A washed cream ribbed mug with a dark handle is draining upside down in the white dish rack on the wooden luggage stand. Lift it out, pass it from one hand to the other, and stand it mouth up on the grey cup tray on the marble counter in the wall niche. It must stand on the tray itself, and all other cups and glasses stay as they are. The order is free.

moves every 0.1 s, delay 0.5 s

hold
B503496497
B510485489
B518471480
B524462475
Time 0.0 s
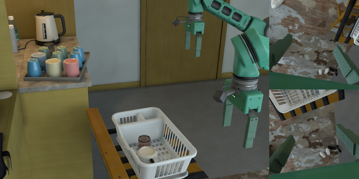C524 R570615613500600500475500597104e657588612 L576622449500600500476500597104e656583492

B524462475
B519470480
B510485489
hold
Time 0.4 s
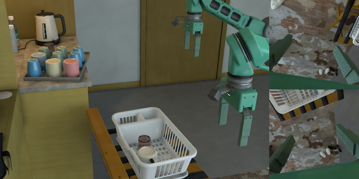C524 R565615623500600500479500598104e654588616 L564621458500600500480500598104e649583497

hold
hold
hold
hold
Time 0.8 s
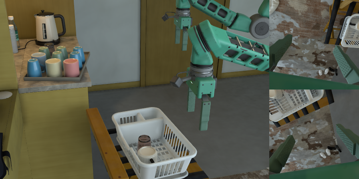C524 R559615637499600500484500599104e646588627 L550622473500600500484500599104e634583508

hold
R500501500 L500501500
R500504500e500504500 L500504500e500504500
R500510500e500510500 L500510500e500510500
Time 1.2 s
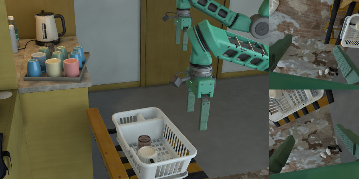C524 R560615635500600500484500599104e647588626 L551622471500600500484500599104e635583507

R500517500e500517500 L500517500e500517500
R500523500e500522500 L500523500e500522500
R500527500e500527500 L500528500e501526500
R500529500e501528500 L500529500e501527500
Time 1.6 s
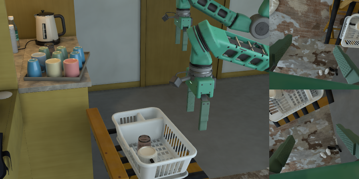C524 R560616635500600500484500599104e647588626 L551622471500600500484500599104e635584507

R500528500e501527500 L500527500e501526500
R500525500e500525500 L500524500e500525500
R500524500e500525500 L500525500e500525500
R500524500e500525500 L500525500e500525500
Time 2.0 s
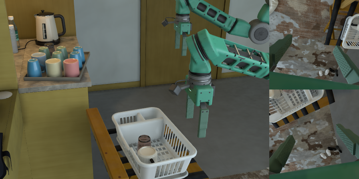C524 R559624635500600500484500599104e647597626 L551631471500600500484500599104e635592507

R500523500e500524500 L500524500e500524500
R500523500e500524500 L500523500e500524500
R500524500e500524500 L500524500e500524500
R500525500e500524500 L500524500e500524500
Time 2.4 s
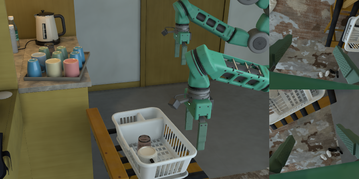C524 R559636635500600500484500599104e647607626 L551643471500600500484500599104e635602507

R500523500e500523500 L500523500e500523500
R500522500e500522500 L500522500e500522500
R500521500e500522500 L500521500e500522500
R500519500e500519500 L500518500e500521500
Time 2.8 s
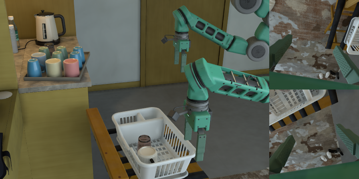C524 R560644635500600500484500599104e647617626 L551651471500600500484500599104e635612507

R500512500e499514501 L500513500e499516499
R500506500e499507500 Le499508499
hold
hold
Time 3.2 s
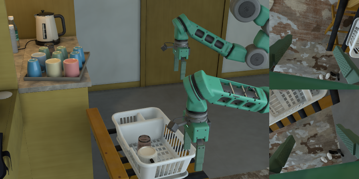C524 R560655635500600500484500599104e647626626 L551661471500600500484500599104e635621507

hold
hold
R494500509504498502500 L496503511500502500500
R488500518508496504500 L492506523500503500500
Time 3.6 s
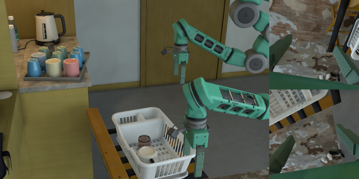C524 R559657635500600500484500599104e647630626 L551663471500600500484500599104e635625507

R482499528512495506500 L487509537500505500500
R479499533514494507500 L484510544500506500500
R476500536516493507500 L483511548500507500500
R475499536517493507500 L482511549500507500500
R475499536517493507500 L482511548500507500500
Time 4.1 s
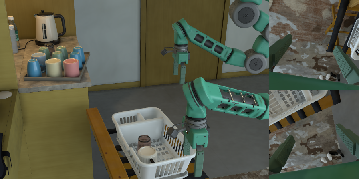C524 R557657639497600505482494598104e645631626 L550664475500600500486500599104e635626508

R476498535517493507500 L482511548501507500500e490503505
R476497534517493507500e497508500 L483511548501507500500e489501506
R476497534518494506500 L483510548501507500500
R476496533518494506500 L483510548500507501500
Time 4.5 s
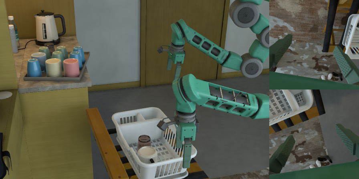C524 R550657650488597522475476594104e641638627 L544668491500600499494501600104e633629509

R476496532518494505500 L482511548500507501500
R477495530518494505500 L483511549501507500500
R477495529519494505500 L483511549501507500500
R478494528519495505500 L482511548501507500500
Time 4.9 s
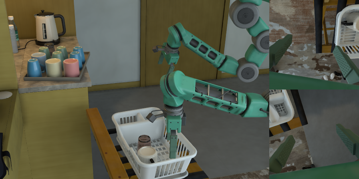C524 R540656664476588542470453583104e639642627 L537672510501600500504500600104e628629512

R479493527519495504500 L482511548500507501500
R480492525519495504500 L482512547500507501500
R480492523518496503500 L483515546500507500500e479494517
R481492521519496503500e496503501 L485523542501507500500e481495516
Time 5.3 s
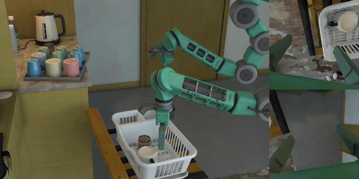C524 R530654677467573559468432566104e638644627 L530676529501600500513500599104e620630516

R481491519519497503500 L487531535501507500500
R485492515517497503500 L492537524501506501500
R487492512515497503500 L496538513500504501500
R491494508511498502500 L498531504
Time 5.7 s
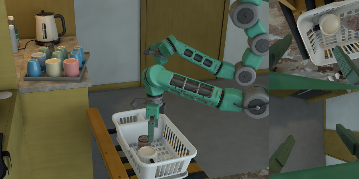C524 R522651687459554573469416544104e636647627 L522681548500600499523501597104e611629523

R493495505508499501500 L499523501
R496497503505500500500 L499512500
R499500501502500500500 L500505500501500500500
hold
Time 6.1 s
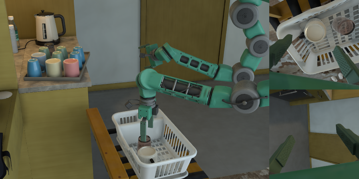C524 R514647694454533582471407521104e635648627 L518693561500600500531500595104e606630527

hold
L500500499
R499499500
hold
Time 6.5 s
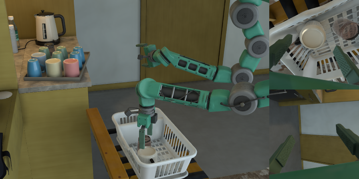C524 R512646696452524585472405511104e634648627 L517701561500600500532500595104e605631527

hold
L500500499
hold
hold
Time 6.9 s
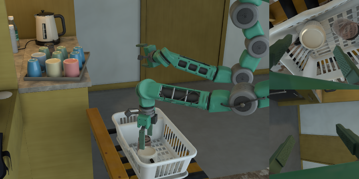C524 R512646696452524584472405511104e634648627 L517701561500600500532500595104e605631527

hold
L503511499
L505523497
L506534496
L503534497
R500500500 L501533499
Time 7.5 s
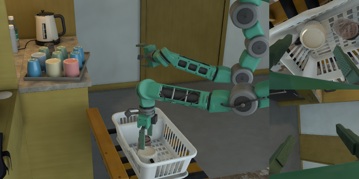C524 R512646696452524584472405511104e634648627 L517701561500600500532500595104e605631527

L500530500
L500524500
L500518500500500500466
L500510500
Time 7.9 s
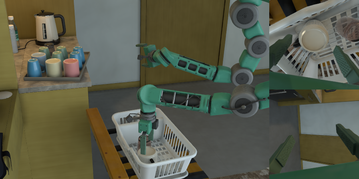C524 R512646696452524584472405511104e634648627 L519710560500600500532500595104e606634527

L499504500
L500502500
hold
hold
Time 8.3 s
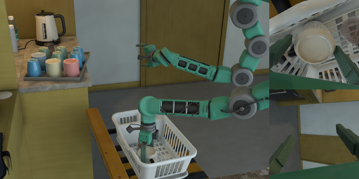C524 R512646696452524584472405511104e634648627 L519722560500600500532500595104e605635527

hold
hold
hold
R498498503503500501500 L500489500
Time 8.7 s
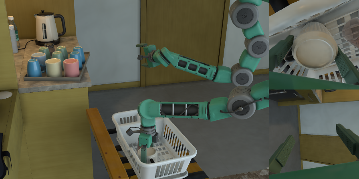C524 R512646696452524584472405511104e634648627 L519724560500600500532500595088e604635527

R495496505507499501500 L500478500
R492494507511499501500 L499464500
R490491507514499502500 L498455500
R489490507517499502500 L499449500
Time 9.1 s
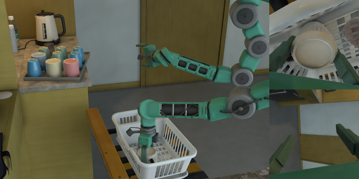C524 R512646696452524584472405511104e634648627 L519724560500600500532500595086e604635527

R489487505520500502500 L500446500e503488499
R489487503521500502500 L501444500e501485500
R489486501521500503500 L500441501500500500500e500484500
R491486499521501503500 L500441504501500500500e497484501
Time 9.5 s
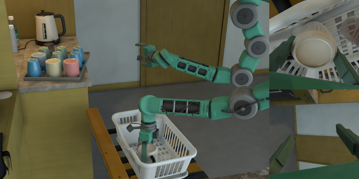C524 R509643698451512586474403498104e633649627 L519711560500600500532500595087e607635526

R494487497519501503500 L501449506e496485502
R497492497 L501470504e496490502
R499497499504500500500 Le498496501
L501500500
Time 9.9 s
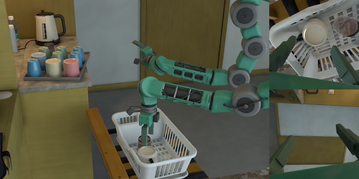C524 R506639700451490586477406475104e629650628 L519692560500600500532500595080e608630526

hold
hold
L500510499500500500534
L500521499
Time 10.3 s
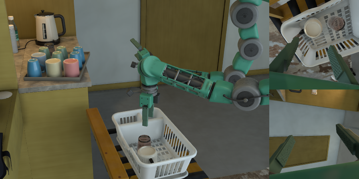C524 R503635699452471583479412457104e627652628 L519676561499600501532499595070e607626527

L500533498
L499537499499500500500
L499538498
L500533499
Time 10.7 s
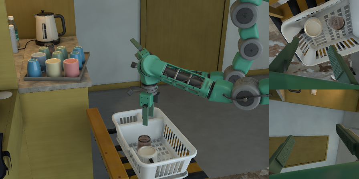C524 R503635699452471583479412457104e627652628 L519676561499600501532499595070e607626527

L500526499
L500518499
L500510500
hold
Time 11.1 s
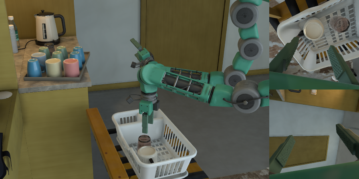C524 R503635699452471583479412457104e627652628 L519689561500600500532500595079e607630527

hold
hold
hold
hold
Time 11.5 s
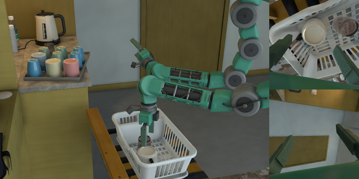C524 R503635699452471583479412457104e627652628 L519698560500600500532500595104e607632526

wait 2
L500512500500501500500
L500526500
L500537500499502499500
L499538500
L499537500500501500500
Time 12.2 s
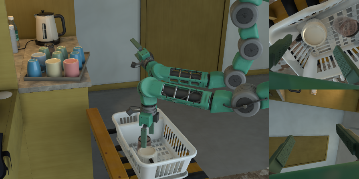C524 R503635699452471583479412457104e627652628 L519699560500600500532500595104e607632526

L500534500
L501527500
L500519500500500501466
L500511500
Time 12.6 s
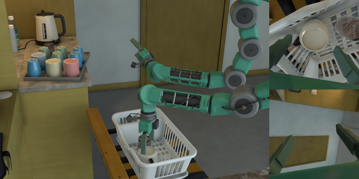C524 R503635699452471583479412457104e627652628 L519711560501600499534500594104e606634527

L499505500
L500502500
hold
hold
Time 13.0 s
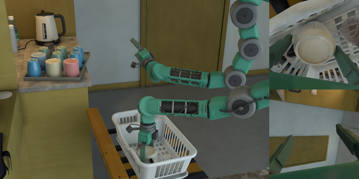C524 R503635699452471583479412457104e627652628 L519722560501600499534500594104e604635528

hold
hold
hold
hold
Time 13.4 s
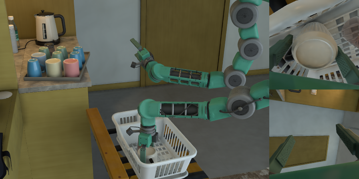C524 R503635699452471583479412457104e627652628 L519724560500600500534500594089e604635528

L500495500
L500489500
L499479500
L499472500
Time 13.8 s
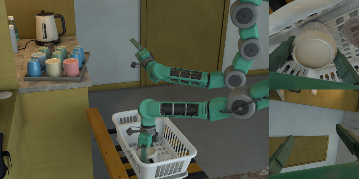C524 R503635699452471583479412457104e627652628 L519724560500600499534500594086e604635528

L499467500
L499467500
Re500501500 L499473500e501492500
L499482500
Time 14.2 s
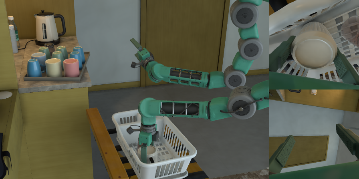C524 R503635699452471583479412457104e627652628 L519720560500600500534500594086e605635527

L500491500
hold
hold
hold
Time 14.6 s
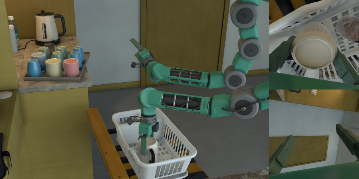C524 R503635699452471583479412457104e627652628 L519708560500600500534500594086e607634527

hold
R499497499503500501500 L499489500
R498494497506501501500 L499478500
R497492495509501501500 L499465500
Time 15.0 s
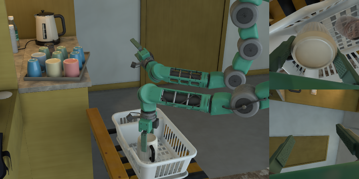C524 R503635699452471583479412457104e627652628 L519706560500600500534500594086e607633527

R497491494511501502500 L499459500
R498491493513502502500 L499450502501500500500
R498490491515503502500 L500446504
R498489489516503503500 L500442506502499500500
R499489488516503503500 L500443510
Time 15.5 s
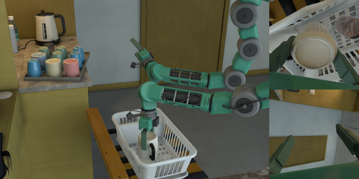C524 R503633698453466581479415452104e625652629 L519701560500600500534500594086e607632527

R501488486516503503500 L500444514502498500500
R502488485516503503500e495501501 L500445518502499500500e492475508
R502489484516503504500e490500502 L500447521502499500500e492473509
R503489482516504504500 L500447524502499501500
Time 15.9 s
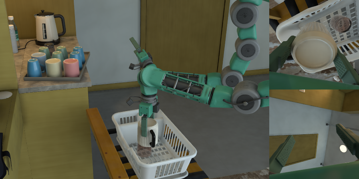C524 R502630695456450575480424438104e622653629 L519681561499600501534499594086e607627527

R503489481516505504500 L501449528502499501500
R504489481516505504500 L501451530502499500500
R505489480515504504500 L501453532502499500500
R506489479515505504500 L500452533502498501500
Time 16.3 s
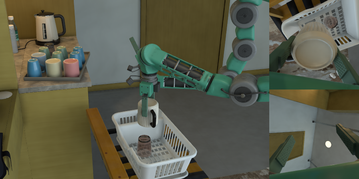C524 R503625689463431562480440422104e618653630 L519657568499600504532497595086e604618530

R507489477515505505500e495500501 L501453534502499501500e491466516
R508490476515505505500e491500502 L501455535502499501500e492462516
R508489476515505506500 L501456537503499501500e493463518
R508489476515505506500 L501457538503499501500e491466519
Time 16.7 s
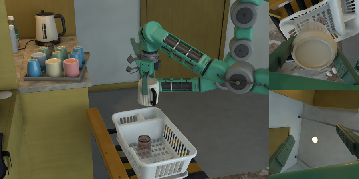C524 R504621682469419550478455413104e614653631 L519640578499600506531495595086e599608535

R509490475515506506500e495501501 L501460540502499501500e490470522
R510491474515506506500e493496502 L502462542502499500500e490471524
R511492473515506507500 L502464545502498501500e491470526
R510495473515505507500e493497502 L501466547503498501500
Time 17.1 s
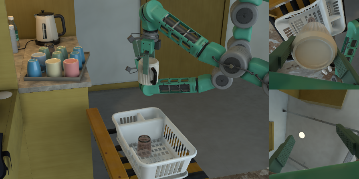C524 R508616671479408532474474407104e611653632 L520620593497600509529492595086e596594542

R511497473514505507500 L502471549503499501500
R512497472514506507500 L502473550503499501500
R512500472514506508500 L501479547
R512502473514505508500 L501483542502499501500
